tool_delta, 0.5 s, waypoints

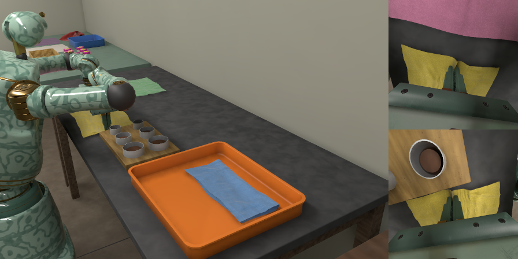R -376 591 1342, 0 100 0, -90 0 -44, 2. L -482 590 1565, -1 100 0, 90 1 44, 2. Base. Camera 606, -2 41 91, 100 4 0

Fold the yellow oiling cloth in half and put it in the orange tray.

R501501463500500500501 L501500463500500500501 B500500500
